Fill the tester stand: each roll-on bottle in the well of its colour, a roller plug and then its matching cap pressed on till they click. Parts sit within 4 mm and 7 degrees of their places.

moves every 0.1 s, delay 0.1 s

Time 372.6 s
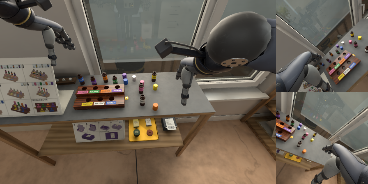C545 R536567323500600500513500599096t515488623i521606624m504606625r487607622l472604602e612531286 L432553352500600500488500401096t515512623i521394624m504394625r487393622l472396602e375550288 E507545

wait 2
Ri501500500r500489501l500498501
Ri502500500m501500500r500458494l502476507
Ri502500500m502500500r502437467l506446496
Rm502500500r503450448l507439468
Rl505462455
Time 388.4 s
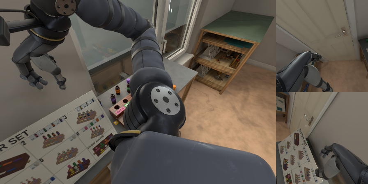C546 R445554316500600500401500513043t515517624i524575625m506575625r490540566l479539560e511545370 L387538175500600500598500478096t515512623i521394624m504394625r487393622l472396602e433542113 E423546

R535500543500498499500t500504500i500498500m500498500r500500499l500500499
R534500543500498500500t500497500i500501500m500502500r500500501l500500501e559527486
R535500543500498500500r500500501l500500501e551528483
R535499543500497500500
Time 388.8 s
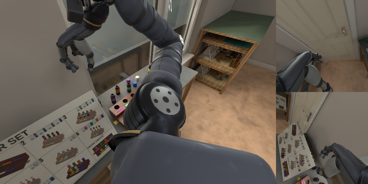C546 R460554334500600499401500510039t515520624i524574625m506574625r490540566l479539560e538557365 L387537175500600500598500478096t515512623i521394624m504394625r487393622l472396602e433542113 E423546

R535499543501497500500i500501500
R535501543501498499500
R535502543501498499500
R535503543500497499500e530505479
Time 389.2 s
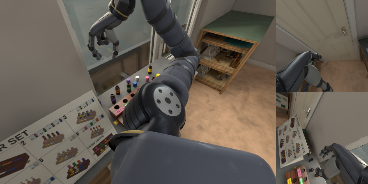C546 R475554353500600500400500507041t515519624i524575625m506575625r490540566l479539560e552565356 L387537175500600500598500478096t515512623i521394624m504394625r487393622l472396602e433542113 E423546

R534506543500497500500e531499477
R534508542501498500500e528496478
R535512541501498500500e520499482
R534515541501497499500e516497485
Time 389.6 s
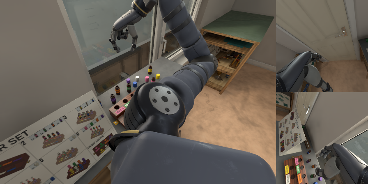C546 R490558372500600499400500503041t515519624i524575625m506575625r490540566l479539560e564565347 L387538175500600500598500478096t515512623i521394624m504394625r487393622l472396602e433542113 E423546

R532519541501497500500e515494486
R532522540501498500500e510498490
R531524538501498500500e504504495
R530528537501497500500e501505498
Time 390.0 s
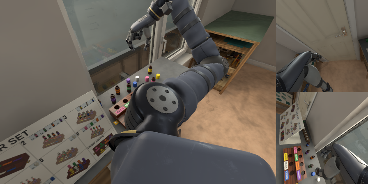C546 R504567389499600500400499499041t515519624i524575625m506575625r490540566l479539560e568565343 L387538175500600500598500478096t515512623i521394624m504394625r487393622l472396602e433542113 E423546

R529532536e499506500
R527534534500498499500
R525537531500497499500
R523540529501497500500
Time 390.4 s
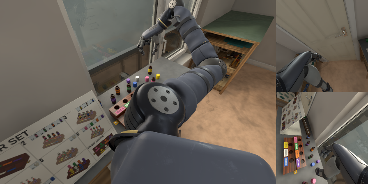C546 R516583404500600499400500495041t515519624i524575625m506575625r490540566l479539560e567567343 L387538175500600500598500478096t515512623i521394624m504394625r487393622l472396602e433542113 E423546

R521543526501498500500
R519545523501498499500
R517548520501498499500
R514550517501497500500
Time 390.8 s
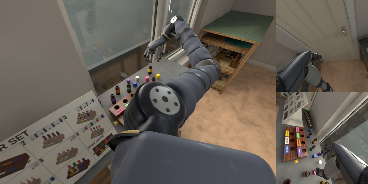C546 R525602414500600499400500492041t515519624i524575625m506575625r490540566l479539560e564570345 L387538175500600500598500478096t515512623i521394624m504394625r487393622l472396602e433542113 E423546

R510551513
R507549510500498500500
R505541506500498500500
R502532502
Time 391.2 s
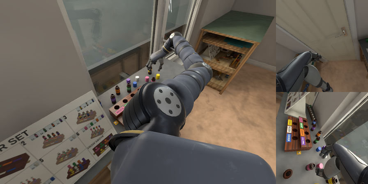C546 R528623418500600499401500489041t515519624i524575625m506575625r490540566l479539560e560575348 L387538175500600500598500478096t515512623i521394624m504394625r487393622l472396602e433542113 E423546

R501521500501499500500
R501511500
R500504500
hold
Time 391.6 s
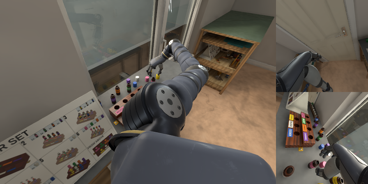C546 R529629419500600500401500488041t515519624i524575625m506575625r490540566l479539560e559578348 L387538175500600500598500478096t515512623i521394624m504394625r487393622l472396602e433542113 E423546

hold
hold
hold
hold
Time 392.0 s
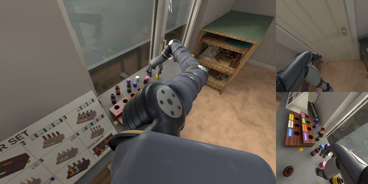C546 R528629419500600500401500488041t515519624i524575625m506575625r490540566l479539560e559578348 L387538175500600500598500478096t515512623i521394624m504394625r487393622l472396602e433542113 E423546

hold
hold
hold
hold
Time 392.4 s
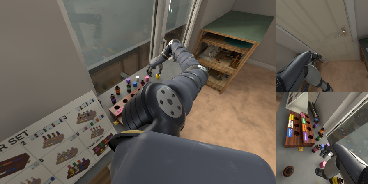C546 R528629419500600500401500488041t515519624i524575625m506575625r490540566l479539560e559578348 L387538175500600500598500478096t515512623i521394624m504394625r487393622l472396602e433542113 E423546

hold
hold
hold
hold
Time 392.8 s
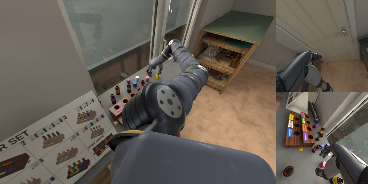C546 R528629419500600500401500488041t515519624i524575625m506575625r490540566l479539560e559578348 L387538175500600500598500478096t515512623i521394624m504394625r487393622l472396602e433542113 E423546

hold
R492493496500503500500
R482487492500506500500
R469489487500508500500
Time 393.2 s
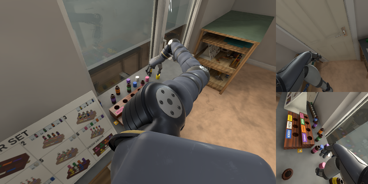C546 R526627417500600500400500491041t515519624i524575625m506575625r490540566l479539560e560578347 L387538175500600500598500478096t515512623i521394624m504394625r487393622l472396602e433542113 E423546

R460496483500509500500
R462503484500508500500
R471508488500507500500
R485510494
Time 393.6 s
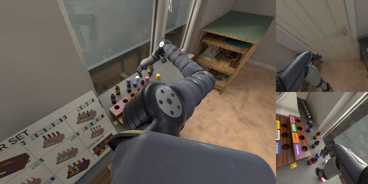C546 R510627411501600500400501504041t515519624i524575625m506575625r490540566l479539560e564581341 L387538175500600500598500478096t515512623i521394624m504394625r487393622l472396602e433542113 E423546

R496508499
R500505500
hold
R500500500
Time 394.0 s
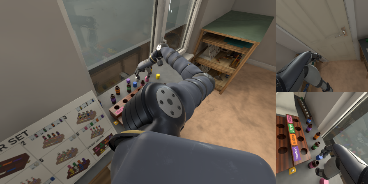C546 R508630410500600500400500505041t515519624i524575625m506575625r490540566l479539560e564582341 L387538175500600500598500478096t515512623i521394624m504394625r487393622l472396602e433542113 E423546

R500499500500501500500
hold
hold
R500512500t500504500i500496500m500496500e497508499
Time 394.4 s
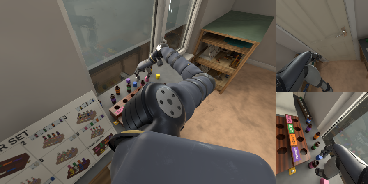C546 R508629410500600500400500506041t515519624i524575625m506575625r490540566l479539560e564582341 L387538175500600500598500478096t515512623i521394624m504394625r487393622l472396602e433542113 E423546

R500523500t500505500i500495500
R499525500m500495500
R500521500t500504500i500495500m500495500
R500515500t500503500i500495500m500495500
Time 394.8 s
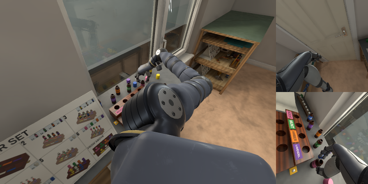C546 R508639410500600500400500506030t515524624i524569625m506569625r490540566l479539560e563586340 L387538175500600500598500478096t515512623i521394624m504394625r487393622l472396602e433542113 E423546

R500509500t500503500i500495500m500495500
R500504500t500503500i500495500m500495500
Ri500499500m500499500
Rt500510497i499496498m500497498r500500498l500500498
Rt501518495i499493498m500493497r500500497l501500497
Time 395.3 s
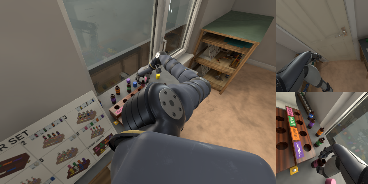C546 R508641410500600500400500506025t515525624i524565626m506566625r490540566l479539560e562587340 L387538175500600500598500478096t515512623i521394624m504394625r487393622l472396602e433542113 E423546

Rt502519494i499492497m500492496r500500497
Ri499491498m500491497r500500497l501501497
R500498500r500500497
R499489499500499500500t501518495r500500497l500500498
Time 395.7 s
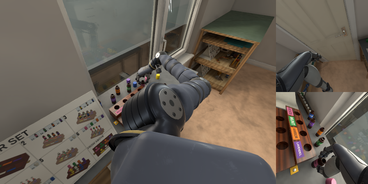C546 R508641410500600500400500506022t516528624i524565625m506566625r490540562l479540556e562587340 L387538175500600500598500478096t515512623i521394624m504394625r487393622l472396602e433542113 E423546

R498477498i498490497m500490496r500500497l500500498
R493465492500498500500
R485459484500497500500t502518495r500501497l500501498
R476463476500497500500
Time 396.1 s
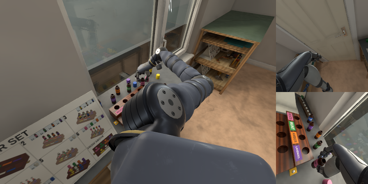C546 R506630408500600500400500503022t515527624i524564625m507566625r491540559l479540553e565582340 L387537175500600500598500478096t515512623i521394624m504394625r487393622l472396602e433542113 E423546

R470473469499497500500e506498494
R467485464499497500500i499491497m499491497r499501499l500501499
R466494461500496501500
R467498459500496501500
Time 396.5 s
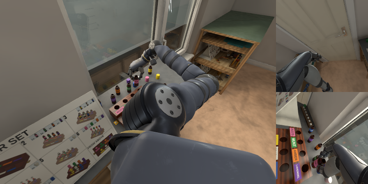C546 R493620394501600500400501499022t515527624i524564625m506565625r490541557l478541552e567582337 L387538175500600500598500478096t515512623i521394624m504394625r487393622l472396602e433542113 E423546

R468499458500497500500r500501499e502503496
R470500457499497500500e500503498
R471500456499497501500e500502499
R474501456500497501500
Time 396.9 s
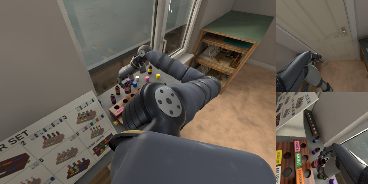C546 R480620376500600500400500494022t515527624i524564625m506565625r490542556l478542551e568582336 L387538175500600500598500478096t515512623i521394624m504394625r487393622l472396602e433542113 E423546

R476502457500497500500e499500501
R481503464499497500500e498501502
R486506473e497502502
R492508486500499500500
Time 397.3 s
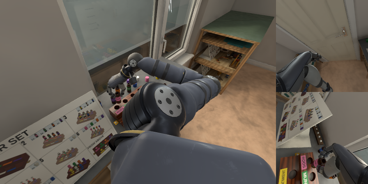C546 R470621359500600500401500489022t515527624i524564625m506565625r490542556l478542551e567582337 L387538175500600500598500478096t515512623i521394624m504394625r487393622l472396602e433542113 E423546

R497507496
R500504500
hold
hold
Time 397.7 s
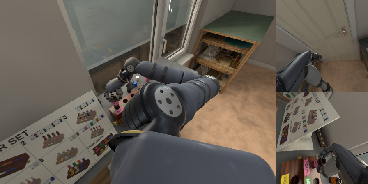C546 R469624356500600500401501489022t515527624i524564625m506565625r490542556l478542551e567582337 L387538175500600500598500478096t515512623i521394624m504394625r487393622l472396602e433542113 E423546

R500503500
R500508500e502494501
R500511499e502491502
R500512500e503492502
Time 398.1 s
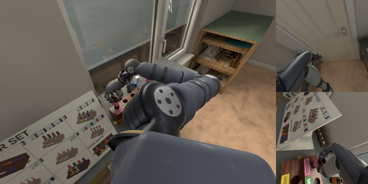C546 R469627356500600500401500489022t515527624i524564625m506565625r490542556l478542551e568581338 L387538175500600500598500478096t515512623i521394624m504394625r487393622l472396602e433542113 E423546

R500513500e501492503
R500513500e501492503
R500510500e501492503
R500507500t502515496i498492498m500492497r500501499l500500499e500494503
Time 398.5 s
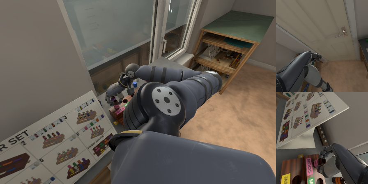C546 R469632356500600500401500489022t515527624i524564625m506565625r490542556l478542551e568577339 L387538175500600500598500478096t515512623i521394624m504394625r487393622l472396602e433542113 E423546

R501504500t502512497i498494498m500494498e500495502
hold
R500501500t502515496i499493498m500493498
Rt502517495i499492497m500492497
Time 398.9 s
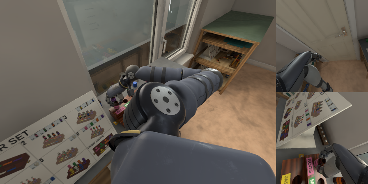C546 R469633356500600500401500489023t516527624i524564625m506565625r490543555l478542550e568576340 L387538175500600500598500478096t515512623i521394624m504394625r487393622l472396602e433542113 E423546

Rt502514497i499493499m500494498
R500500500t500504499i499498499m500498499
R500499500t500499500i500501500m500501500
R500498500t500498500i500502500m500502500
R500496500t500497500i500503500m500503500
R501488500t500496500i500504500m500504500
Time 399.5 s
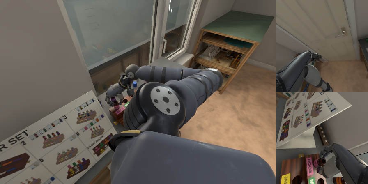C546 R469632356500600500401500489028t515524624i524567625m506568625r490543555l478542550e568575340 L387538175500600500598500478096t515512623i521394624m504394625r487393622l472396602e433542113 E423546

R501479502t500494500i500507500m500507500r500498504l501498502
R503473510500503500500t500496500i500506500r500499503l501498505e502497499
R507474520500507500500r500498507l500499504e503499497
R511483533499510500500i500502500r500499504l500499506e503501497
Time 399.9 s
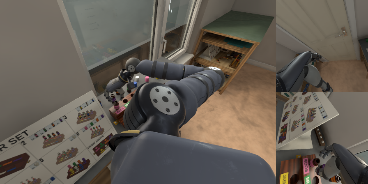C546 R470623359500600500400500492039t515520624i524573625m506574625r490542559l479540554e569574340 L387538175500600500598500478096t515512623i521394624m504394625r487393622l472396602e433542113 E423546

R514493542499512500500e501500499
R515499546500513500500r500500502l501500504e500501500
R515500546501514500500r500500502e499501501
R515500546501514500500r500500502e497501503
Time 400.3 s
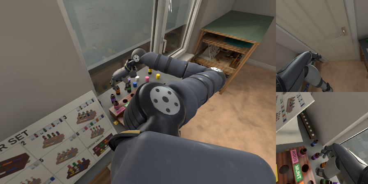C546 R476620377500600499401500510040t515519624i524574625m506574625r490541563l479539559e569574339 L387537175500600500598500478096t515512623i521394624m504394625r487393622l472396602e433542113 E423546

R515501545500514500500r500500502e495499506
R515506543500513500500e494499507
R513512539501513500500e494502506
R509518529501511500500e495504504
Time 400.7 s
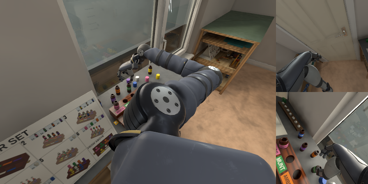C546 R483623398500600499405500532040t515519624i524574625m506574625r490541565l479539560e567575342 L387538175500600500598500478096t515512623i521394624m504394625r487393622l472396602e433542113 E423546

R505520517501508499500e497504502
R503515507501504499500
R501509501
R500504499
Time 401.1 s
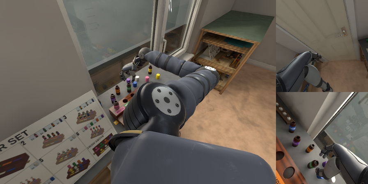C546 R484629403500600500408500539040t515519624i524574625m506574625r490541565l479539560e566576342 L387537175500600500598500478096t515512623i521394624m504394625r487393622l472396602e433542113 E423546

hold
hold
R499511499t500504500i500497500m501496500
R499523499i500496500
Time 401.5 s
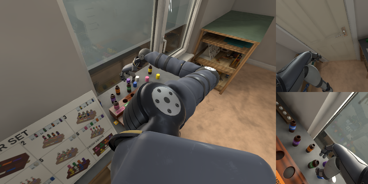C546 R484631403500600500408500539039t515520624i524574625m506574625r490541565l479539560e565576342 L387537175500600500598500478096t515512623i521394624m504394625r487393622l472396602e433542113 E423546

R500525500t500504500i500496500m500496500
R500521500t500503500i500496500m500496500
R500515500t500503500i500496500m500496500
R500509500t500503500i500496500m500496500
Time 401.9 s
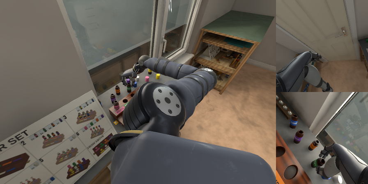C546 R484640403500600500408500539029t516524624i524568625m506568625r490541565l479539560e564578342 L387537175500600500598500478096t515512623i521394624m504394625r487393622l472396602e433542113 E423546

Rt499503500i500496500m500495500
R500501499t499503500i500496500m500501500
Rt500499500i500496500m500501500e500504498
R500501500t500501500i500501500m500499500
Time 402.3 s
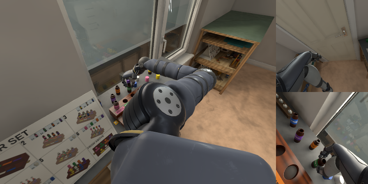C546 R484641403500600500408500539026t515525624i524565625m506567625r490541565l479539560e564579342 L387537175500600500598500478096t515512623i521394624m504394625r487393622l472396602e433542113 E423546

Rt501509498i499497499m500494499r500500499l500500499
Rt502516496i499495498m500492497r500500497l500500497
Ri499494498
Rm499493498r500500497l501500497
